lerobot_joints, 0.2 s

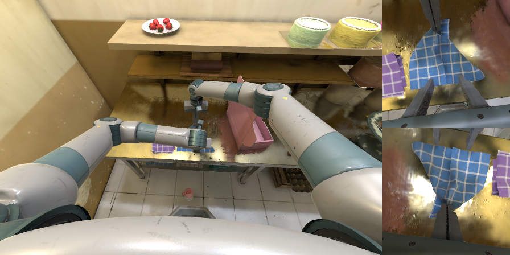R joints 74 5 -102 59 87 -73 54, 659 5 57, -10 1 -99, -2 100 1, 2. L joints 54 17 -93 112 -149 94 96, 500 -5 60, 38 0 -93, 2 -100 0, 60. Torso joints 867. Base. Head 3 54. Camera 130 4 761, 58 3 -81, 5 -100 0
{"right_j1.pos": 73.6, "right_j2.pos": 4.8, "right_j3.pos": -101.8, "right_j4.pos": 58.6, "right_j5.pos": 87.4, "right_j6.pos": -73.4, "right_j7.pos": 54.1, "right_grip.pos": 1, "left_j1.pos": 53.9, "left_j2.pos": 16.7, "left_j3.pos": -92.8, "left_j4.pos": 112.4, "left_j5.pos": -149.2, "left_j6.pos": 93.7, "left_j7.pos": 96.1, "left_grip.pos": 47, "t1.pos": 866.6, "forward.pos": 0.0, "left.pos": 0.0, "turn_left.pos": 0.0, "pan.pos": 2.9, "tilt.pos": 54.3}

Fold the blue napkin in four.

{"right_j1.pos": 73.6, "right_j2.pos": 4.8, "right_j3.pos": -101.8, "right_j4.pos": 58.6, "right_j5.pos": 87.4, "right_j6.pos": -73.3, "right_j7.pos": 54.1, "right_grip.pos": 0, "left_j1.pos": 53.5, "left_j2.pos": 16.5, "left_j3.pos": -93.5, "left_j4.pos": 111.6, "left_j5.pos": -151.0, "left_j6.pos": 93.1, "left_j7.pos": 96.3, "left_grip.pos": 38, "t1.pos": 866.6, "forward.pos": -0.1, "left.pos": -0.1, "turn_left.pos": 0.0, "pan.pos": 2.8, "tilt.pos": 54.3}
